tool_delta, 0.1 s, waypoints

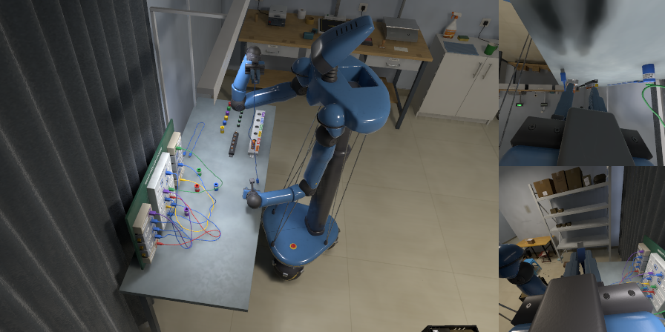R 74 957 1528, 4 9 -100, -100 0 -4, 15. L 77 1600 1392, -7 56 83, -99 -15 1, 32. Base. Camera 1686, 3 71 70, 100 -5 0

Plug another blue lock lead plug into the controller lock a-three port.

R485500501501499499485 L506497517503493484500 B501500499
